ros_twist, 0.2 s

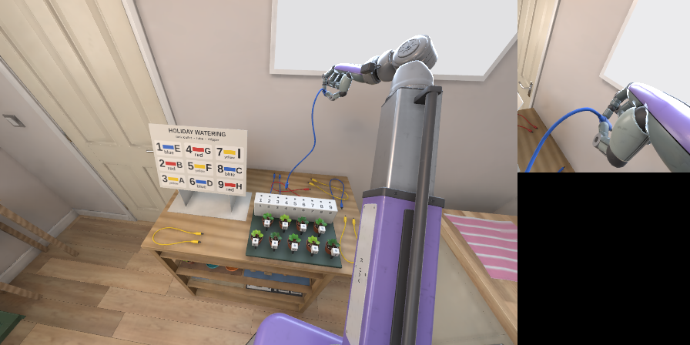R 675 182 1478, 11 47 -88, 72 57 39, 0, tips 18 38 102, 19 60 105, 7 32 70, -7 29 63, -17 31 56. Base. Head 18 43. Camera 35 198 1686, 70 23 -68, 31 -95 0

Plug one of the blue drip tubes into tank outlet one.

twist: {linear: {x: 0.000, y: 0.000, z: 0.000}, angular: {x: 0.00, y: 0.00, z: 0.00}}
gripper: {position: 0.000}
thumb: {thumb_x: 0.000, thumb_y: 0.000, thumb_z: 0.000}
index: {index_x: 0.000, index_y: 0.000, index_z: 0.000}
middle: {middle_x: 0.000, middle_y: 0.000, middle_z: 0.000}
ring: {ring_x: 0.000, ring_y: 0.000, ring_z: 0.000}
little: {little_x: 0.000, little_y: 0.000, little_z: 0.000}
cmd_vel: {linear: {x: 0.000, y: 0.000}, angular: {z: 0.00}}
head: {pan: 0.00, tilt: 0.00}
